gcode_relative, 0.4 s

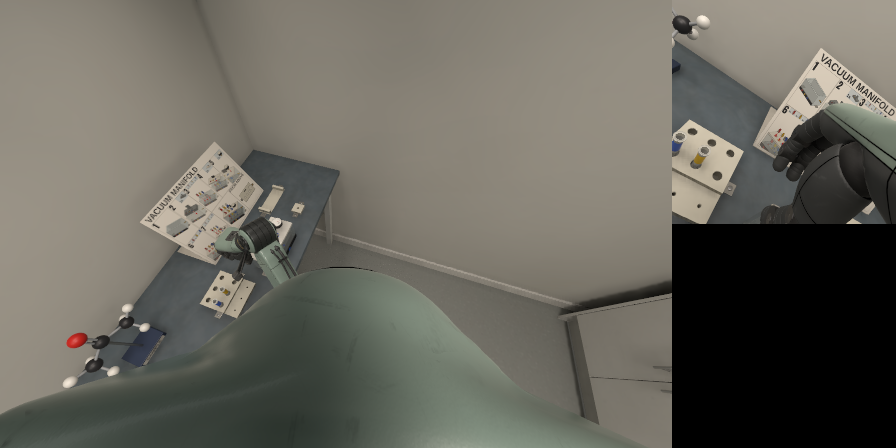R 361 350 1051, 1 5 -100, 32 95 5, 40, tips 20 27 148, 31 85 150, 8 86 150, -13 48 79. Base. Camera 97 6 1749, 52 5 -85, 9 -100 0

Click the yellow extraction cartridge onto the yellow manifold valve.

G91 G1 X-57.6 Y57.3 Z-48.6 A-0.6 B0.4 C-0.1 S40.0
